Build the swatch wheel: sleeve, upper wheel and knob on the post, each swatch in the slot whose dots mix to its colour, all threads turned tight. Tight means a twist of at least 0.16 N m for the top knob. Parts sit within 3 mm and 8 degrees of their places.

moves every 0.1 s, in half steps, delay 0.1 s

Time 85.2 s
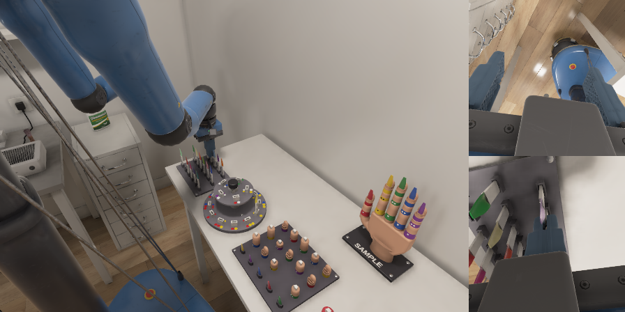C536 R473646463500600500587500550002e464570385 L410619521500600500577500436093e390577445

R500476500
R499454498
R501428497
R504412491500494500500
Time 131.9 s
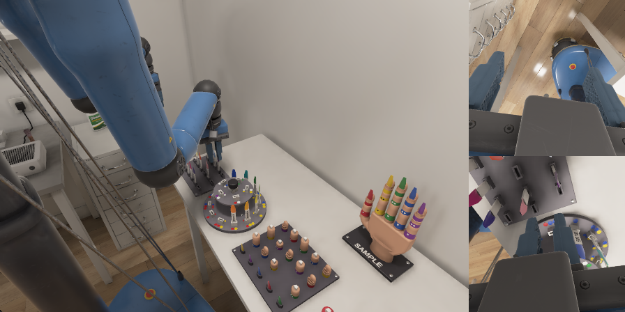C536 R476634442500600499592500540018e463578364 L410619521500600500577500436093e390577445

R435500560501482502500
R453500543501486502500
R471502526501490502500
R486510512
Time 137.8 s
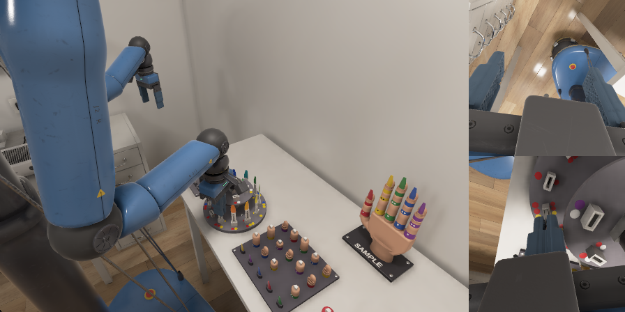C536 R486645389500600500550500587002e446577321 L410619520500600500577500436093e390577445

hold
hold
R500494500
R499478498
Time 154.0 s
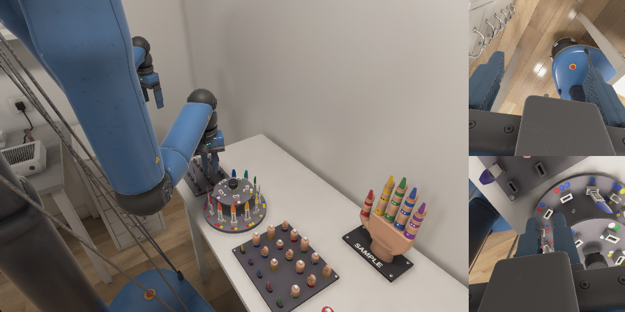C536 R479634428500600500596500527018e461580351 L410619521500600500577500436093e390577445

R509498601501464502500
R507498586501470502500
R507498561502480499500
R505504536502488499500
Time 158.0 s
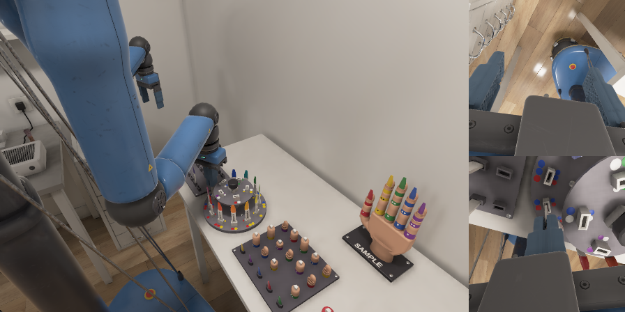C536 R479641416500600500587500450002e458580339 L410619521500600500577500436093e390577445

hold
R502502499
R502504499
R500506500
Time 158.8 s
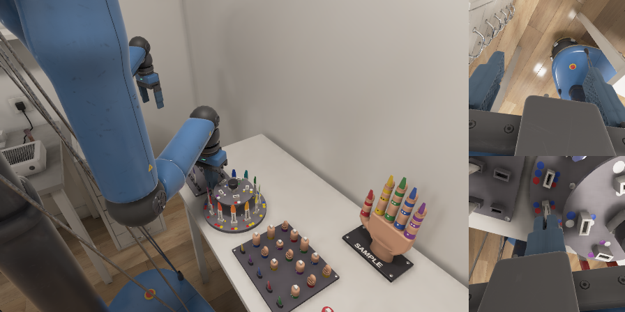C536 R479644416500600500587500450002e458580339 L410619521500600500577500436093e390577445

R500508500
R500510500
R500508500
hold
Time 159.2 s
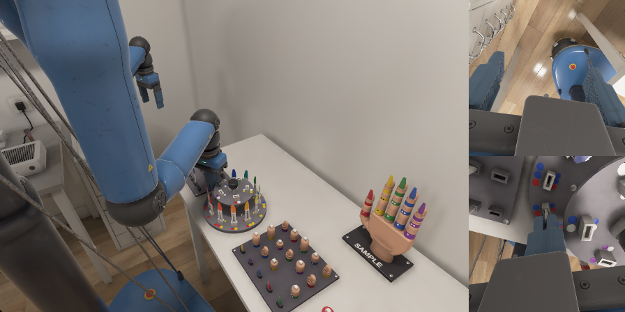C536 R479645416500600500587500450002e458580339 L410619520500600500577500436093e390577445

hold
R500502500500500500510
R500502500500500500508
hold
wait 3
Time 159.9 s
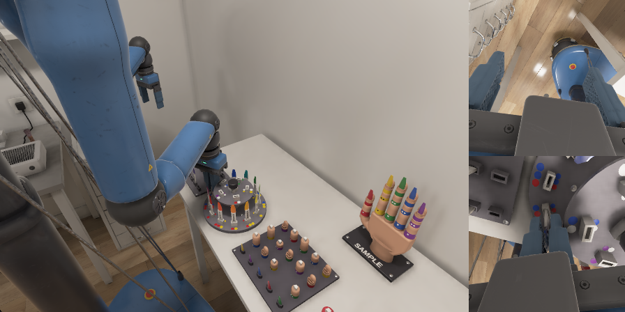C536 R479646416500600500587500450010e458581339 L410619521500600500577500436093e390577445

R500492500
R500476500
R499460498
R499446498
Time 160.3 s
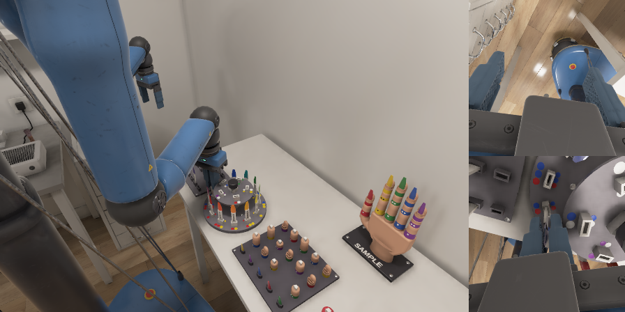C536 R479641416500600500587500450010e458580338 L410619521500600500577500436093e390577445

R500448500
R500470500
R496490505500492500508
R486498515500474500500
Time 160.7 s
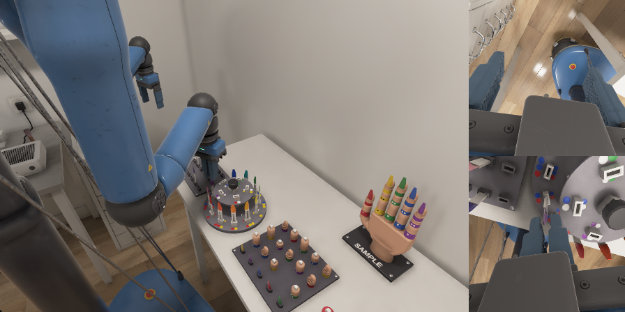C536 R479634416500600500588500452010e458581339 L410619521500600500577500436093e390577445

R472500527500452500500
R456500544500428500500
R446500554500412500500
R444500555500408500500
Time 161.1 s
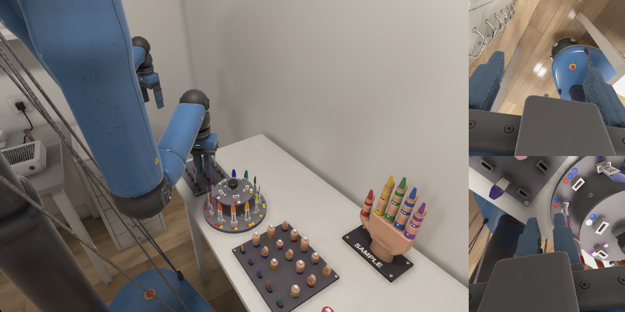C536 R470634425500600500600500501018e460581346 L410619520500600500577500436093e390577445

R452500548500416500500
R463498537500438500500
R478502522501462502500
R491510508501482502500
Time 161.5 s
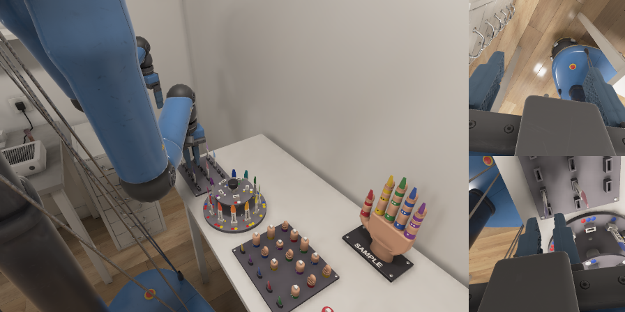C536 R461634433500600500588500548018e460580353 L410619521500600500577500436093e390577445

R498526501
R500546500
R500554500
R500542500
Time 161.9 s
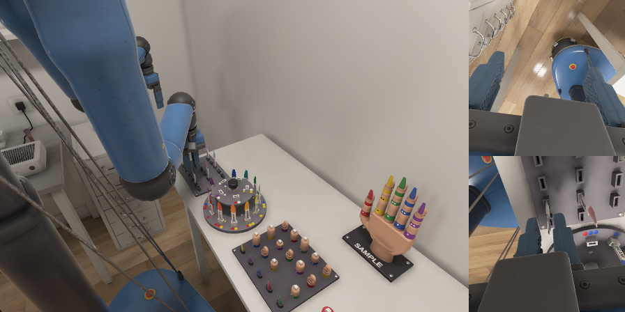C536 R461643433500600500587500550018e460580354 L410619520500600500577500436093e390577445

R500526500
hold
hold
hold
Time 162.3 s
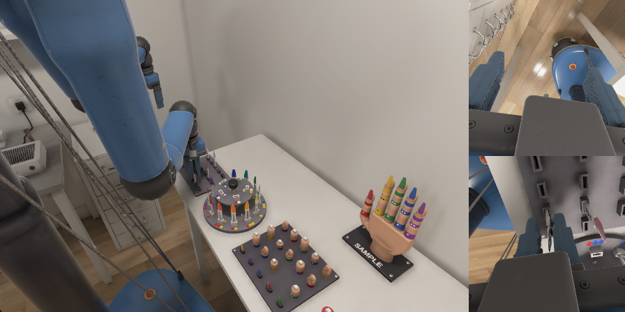C536 R461646433500600500587500550018e460580354 L410619521500600500577500436093e390577445

hold
R500500500
hold
R501500502
hold
hold
R500498500500500500482
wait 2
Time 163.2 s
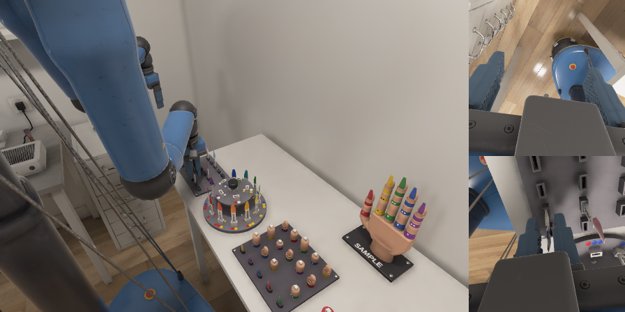C536 R461646433500600500587500550018e460580354 L410619521500600500577500436093e390577445

hold
hold
hold
hold
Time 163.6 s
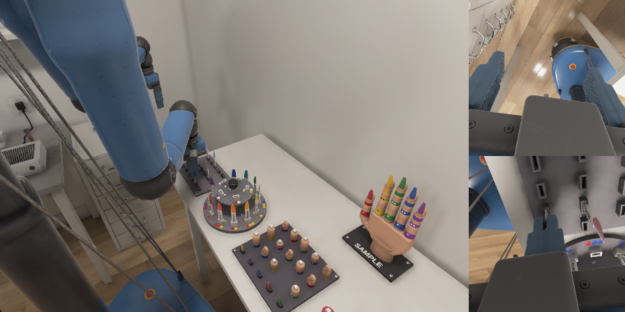C536 R461646433500600500587500550002e460580354 L410619521500600500577500436093e390577445

R500488500
R500474500
R500474500
R500480500
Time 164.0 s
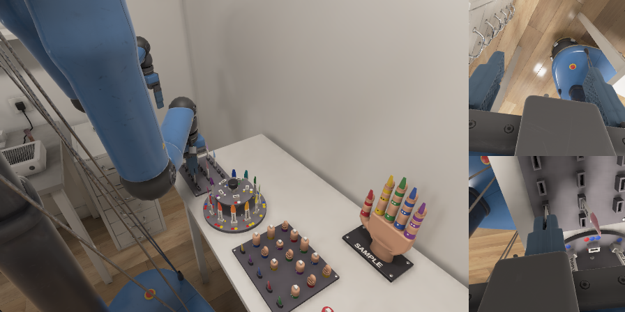C536 R461643433500600500587500550002e460580354 L410619521500600500577500436093e390577445

R505488497500512500500
R515494494500528500500
R527500487500550500500
R540502482500572500500
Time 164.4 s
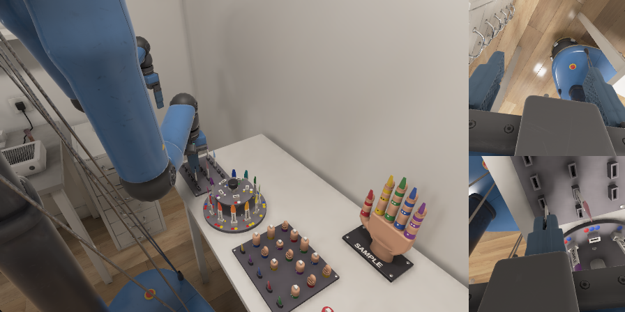C536 R464641432500600500595500530002e460580352 L410619521500600500577500436093e390577445

R550500478500586500500
R553500477499594498500
R553500477499598498500
R552500477500598500500
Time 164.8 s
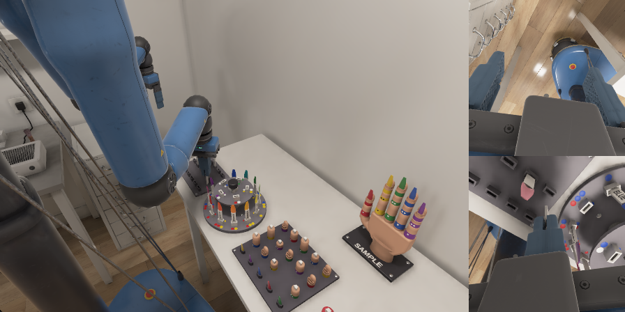C536 R476641427500600500592500461002e461580349 L410619520500600500577500436093e390577445

R548500479500588500500
R541500483499574498500
R530500488499554498500
R518500492500534500500
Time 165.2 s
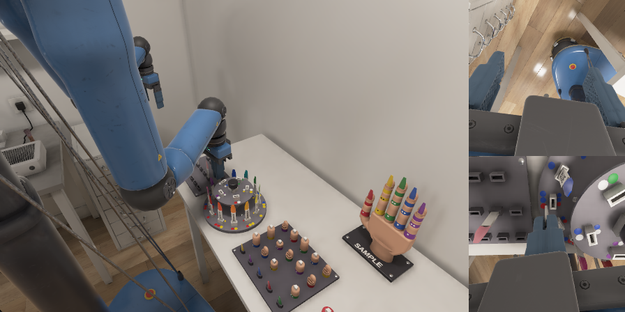C536 R485641423500600500557500418002e461580347 L410619521500600500577500436093e390577445

R510500497500518500500
R502500499
hold
hold
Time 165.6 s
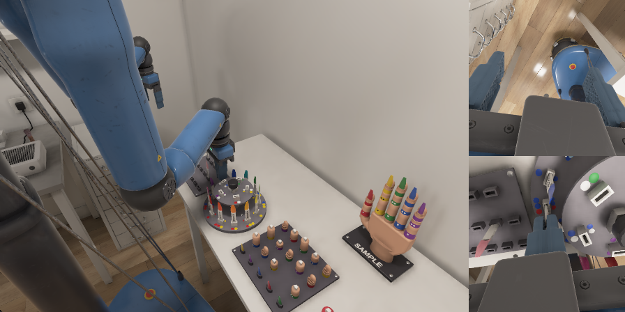C536 R486641423500600500550500414002e461581347 L410619521500600500577500436093e390577445

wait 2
R499502498
R499506498
R500510500
R500510500
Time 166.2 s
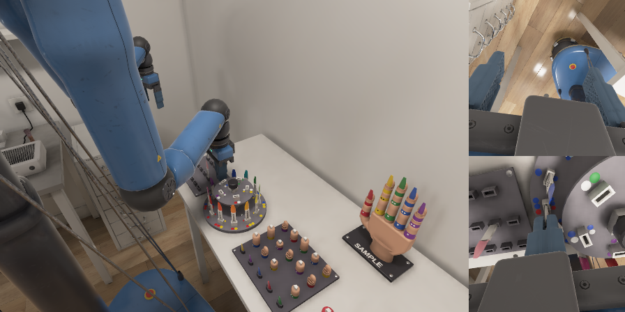C536 R486642423500600500550500414002e461581347 L410619521500600500577500436093e390577445

R500508500
R500508500
R500510500
R500510500
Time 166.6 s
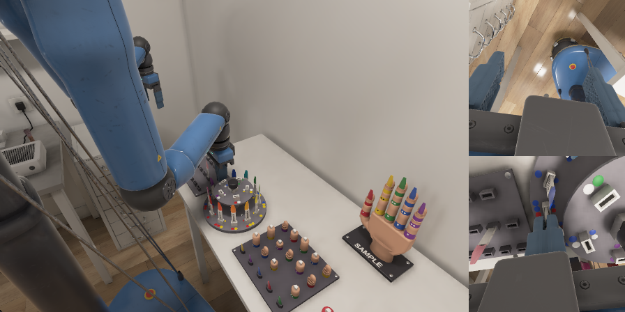C536 R486645423500600500550500414002e461580347 L410619521500600500577500436093e390577445

R500508500
R500504500
hold
hold
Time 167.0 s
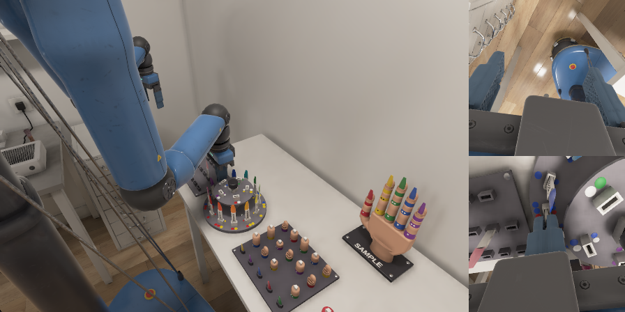C536 R486645423500600500550500414002e461580348 L410619520500600500577500436093e390577445

R500500500
hold
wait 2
R500500500500500500510
R500500500500500500508
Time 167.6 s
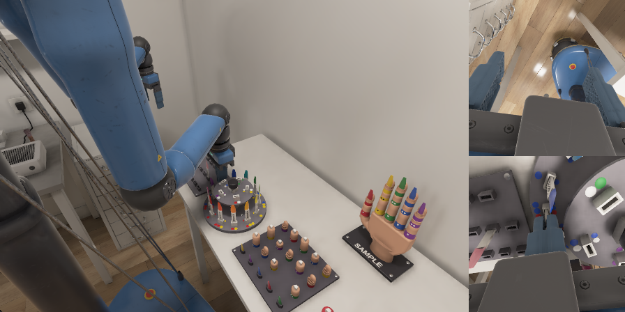C536 R486645423500600500550500414002e461580348 L410619520500600500577500436093e390577445

hold
hold
R500496500
R500482500
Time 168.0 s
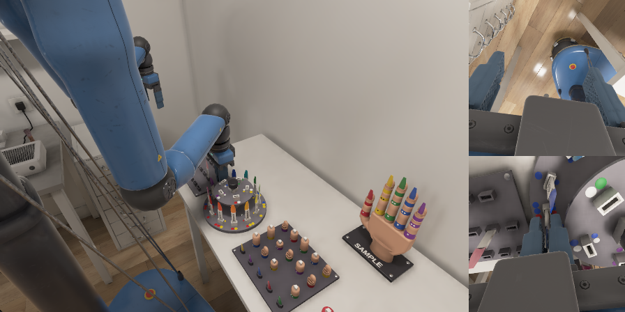C536 R486645423500600500550500414010e461580348 L410619521500600500577500436093e390577445

R499466498
R499448498
R500440500
R499460505500504500500
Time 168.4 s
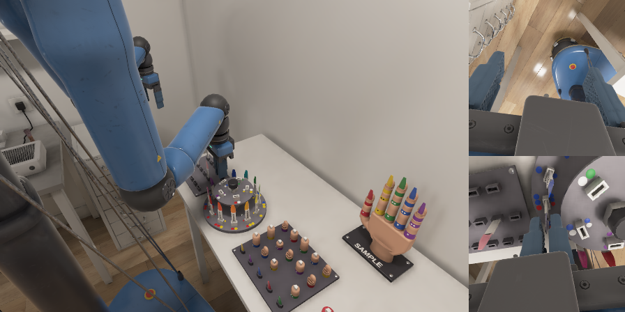C536 R486635423500600500550500414010e461581347 L410619520500600500577500436093e390577445

R495484515500514500508
R487496537500536500500
R479498560500558500500
R470500581500578500500
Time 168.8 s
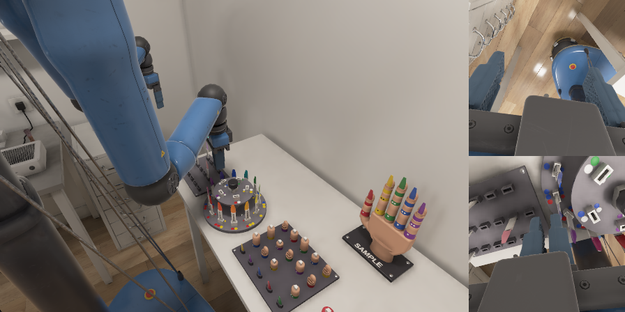C536 R483633431500600500526500403010e462580354 L410619520500600500577500436093e390577445

R465500596500594500500
R463498604500602500500
R462498607500602500500
R463498601503598501500
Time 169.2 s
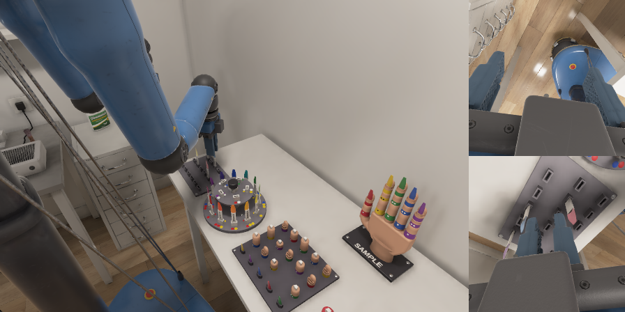C536 R475633453500600499454499411018e464575374 L410619521500600500577500436093e390577445

R468498590503590501500
R476500567500568500500
R485502546500546500500
R491518524503524501500
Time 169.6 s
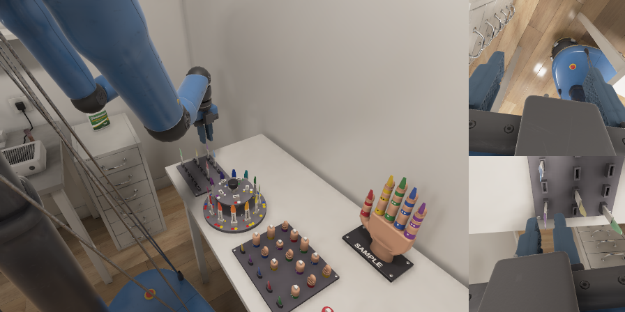C536 R469633469500600499416500446018e463568390 L410619521500600500577500436093e390577445

R497536506503508501500
R499550498
R502552499
R500540500
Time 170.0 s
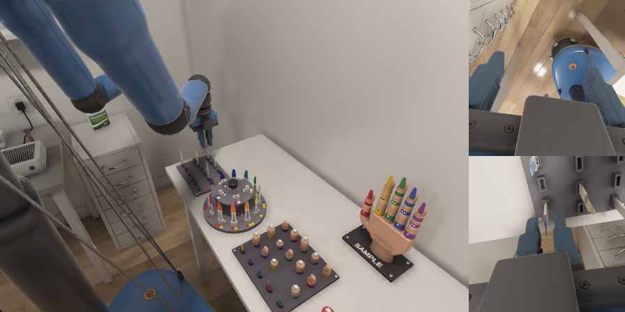C536 R469643469500600500414500450018e463566392 L410619520500600500577500436093e390577445

R500524500
R500510500
hold
hold
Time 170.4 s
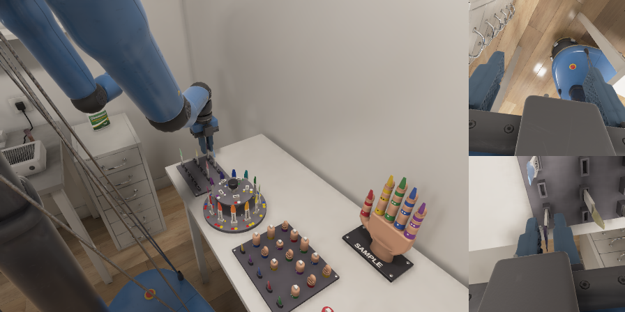C536 R469646470500600500414500449018e463566393 L410619521500600500577500436093e390577445

hold
R499500498500500500482
hold
R500500500
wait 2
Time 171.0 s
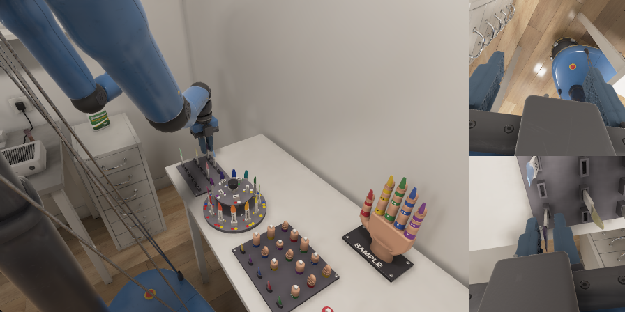C536 R469646470500600500414500449011e463566393 L410619521500600500577500436093e390577445

hold
R500496500
R500484500
R499468498
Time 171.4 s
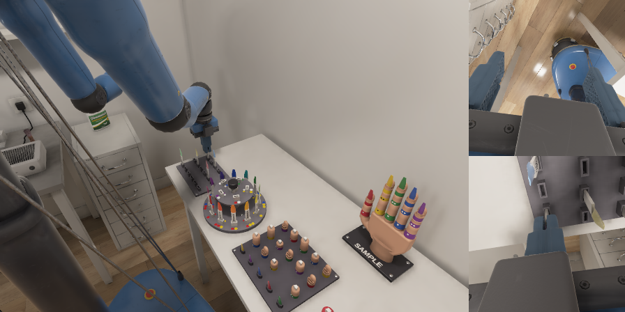C536 R469646470500600500414500449002e463566392 L410619521500600500577500436093e390577445

R501444495
R504426486
R510424465
R515432441
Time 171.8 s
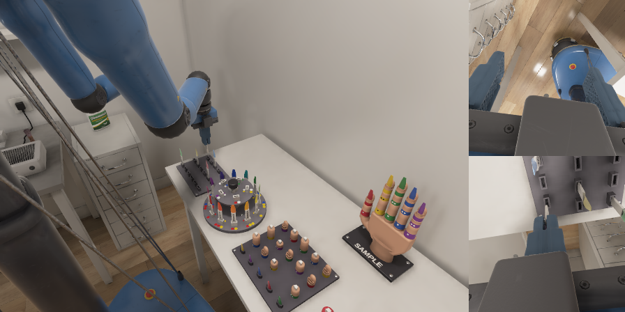C536 R470632467500600501414500449002e463570386 L410619521500600500577500436093e390577445

R520456415
R527480397
R529494389
R527500390
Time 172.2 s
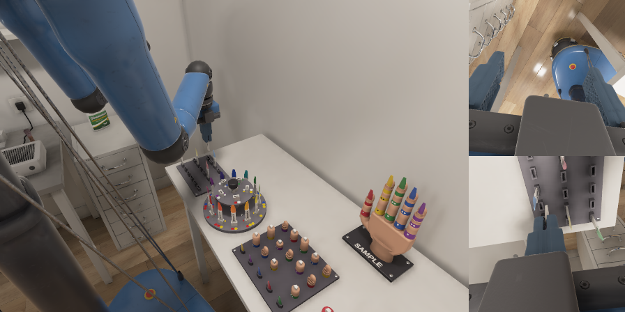C536 R475624448500600501414500449002e463577367 L410619521500600500577500436093e390577445

R527502390
R529502389
R527502390
R526502393
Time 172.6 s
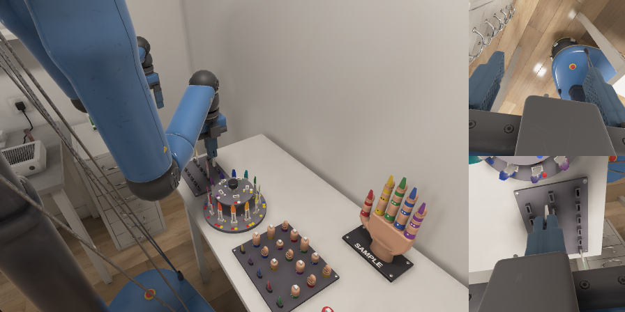C536 R481624424500600501414500449002e460581345 L410619521500600500577500436093e390577445

R525502403
R521502416
R515502441
R509500467
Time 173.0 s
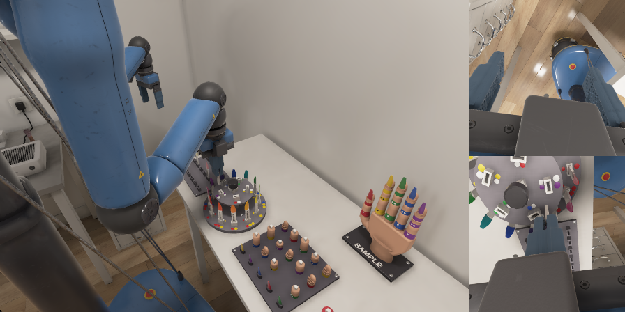C536 R486624404499600501414500450002e454580331 L410619520500600500577500436093e390577445

R504500486
hold
R500500500
hold
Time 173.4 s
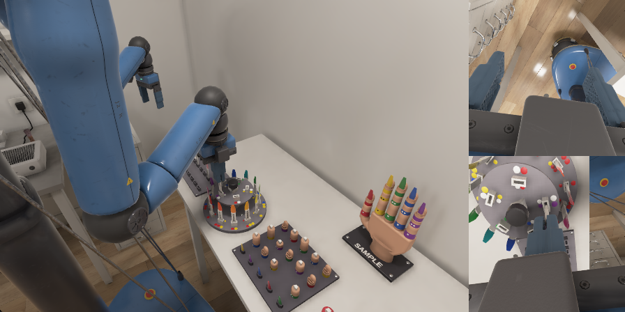C536 R487625401500600500414500449002e453579330 L410619521500600500577500436093e390577445

hold
R502502499
R502504499
R500506500
R500508500
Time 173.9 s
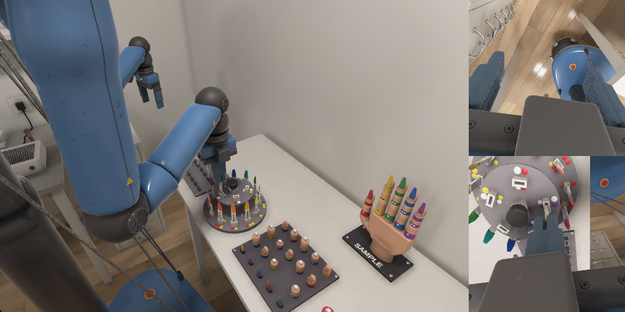C536 R487625401500600500414500449002e453579330 L410619520500600500577500436093e390577445

R500510500
R499510498
R500512500
R500516500
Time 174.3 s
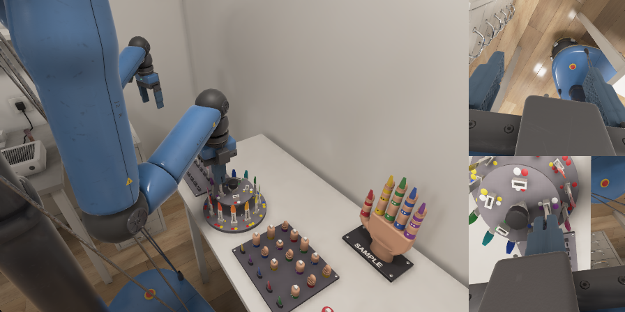C536 R487627401500600500414500449002e453579330 L410619520500600500577500436093e390577445

R501510502
R500508500
hold
hold
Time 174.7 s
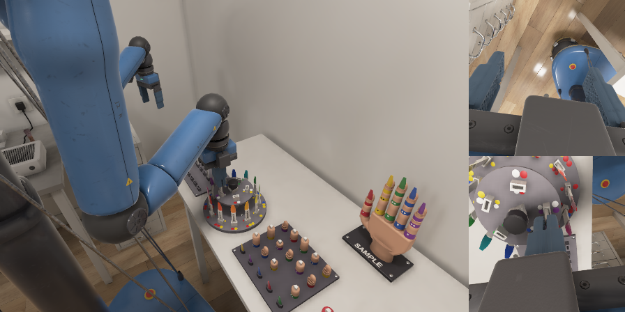C536 R487629401500600500414500449002e453579330 L410619521500600500577500436093e390577445

R500500500500502500510
R500500500500500500508
hold
hold
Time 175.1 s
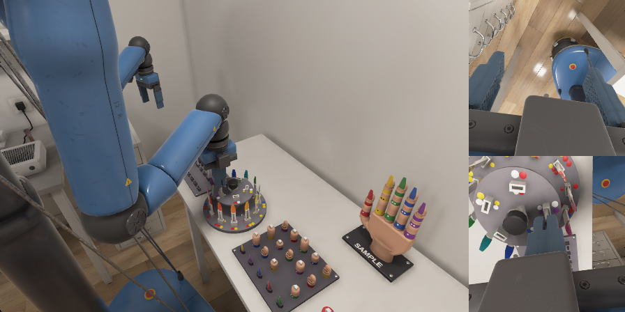C536 R487629401500600500414500450002e453579330 L410619520500600500577500436093e390577445

hold
hold
R500498500
R500482500
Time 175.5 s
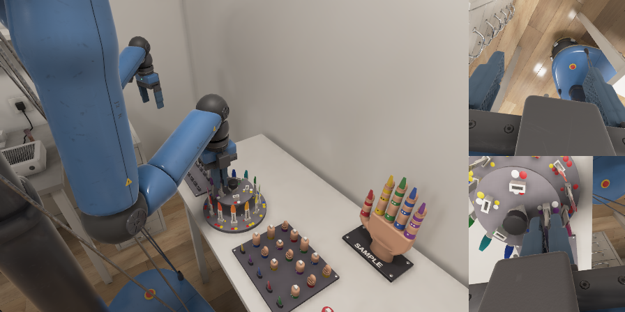C536 R487629401500600500414500449010e453579330 L410619521500600500577500436093e390577445

R500464500
R500448500
R500440500
R499458503
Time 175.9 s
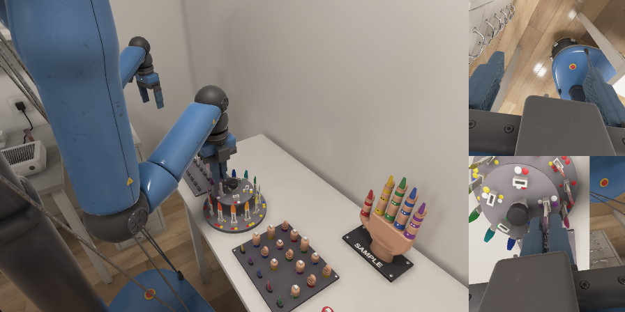C536 R487620401500600500414500449010e454580331 L410619521500600500577500436093e390577445

R495482512500500500508
R487494533
R477498557
R469500582
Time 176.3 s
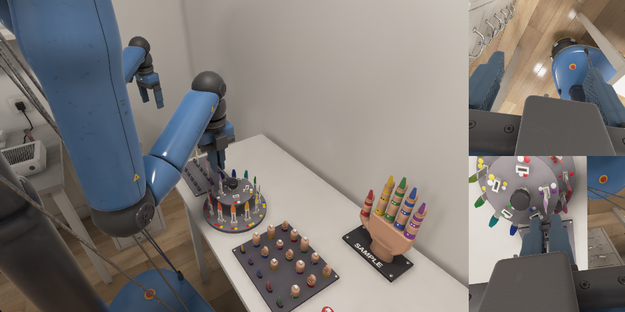C536 R485616406500600500414500449018e457580337 L410619520500600500577500436093e390577445

R462500600
R460502603
R461508601
R467528583
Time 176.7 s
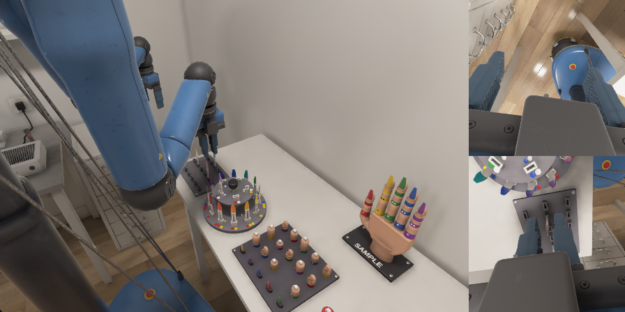C536 R477617428500600500414500449018e462580355 L410619521500600500577500436093e390577445

R476554562
R486580536
R495592515
R499590503
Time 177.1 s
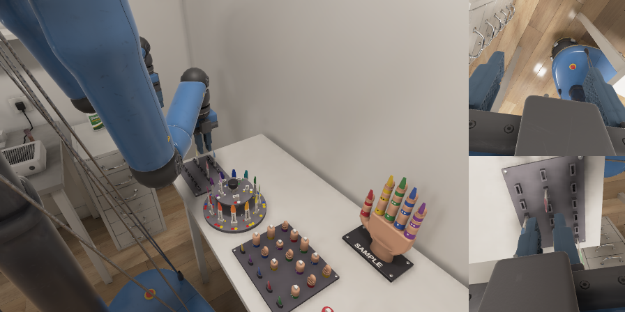C536 R472630440500600500414500449018e462579361 L410619521500600500577500436093e390577445

R502578499
R501556497
R499532498
R500514500
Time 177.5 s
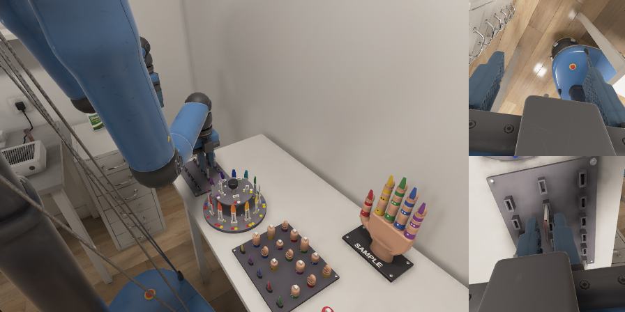C536 R472645440500600500414500449018e462579361 L410619521500600500577500436093e390577445

hold
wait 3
R499500498500500500482
hold
hold
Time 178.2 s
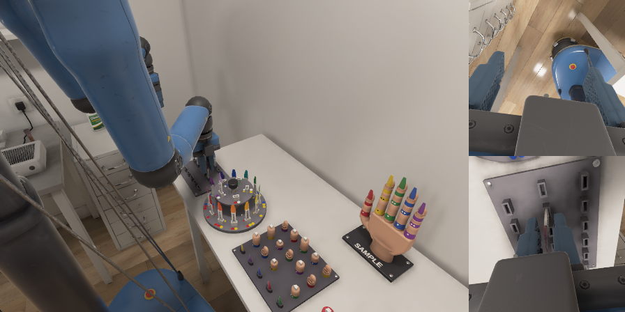C536 R472646440500600500414500449018e462579361 L410619521500600500577500436093e390577445

hold
hold
hold
R500494500
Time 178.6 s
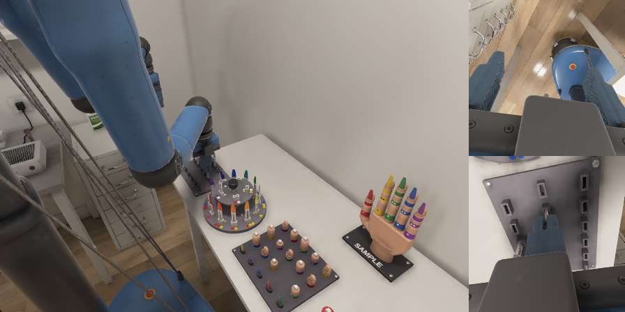C536 R472646440500600500414500449002e462579361 L410619521500600500577500436093e390577445

R500482500
R500466500
R502448499
R507438489498492501500
